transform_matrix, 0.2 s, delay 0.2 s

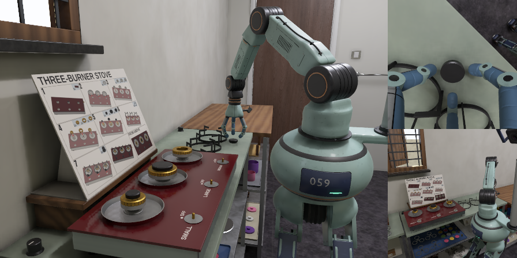R -434 -351 42, 0 0 -100, 99 17 0, 56, tips 0 -36 146, 31 18 146, -31 18 147. Base. Camera 1031 -174 408, -94 -24 -23, -25 97 0
matrix: -0.167 0.986 -0.002 -0.434 0.986 0.167 -0.004 -0.351 -0.003 -0.003 -1.000 0.042; gripper: 0.056; thumb: 0.000 -0.036 0.146; index: 0.031 0.018 0.146; middle: -0.031 0.018 0.147
base: 0.000 0.000 0.000

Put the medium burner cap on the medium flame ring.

matrix: -0.167 0.986 -0.002 -0.434 0.986 0.167 -0.004 -0.351 -0.003 -0.003 -1.000 0.021; gripper: 0.047; thumb: 0.000 -0.032 0.146; index: 0.027 0.016 0.146; middle: -0.027 0.015 0.147
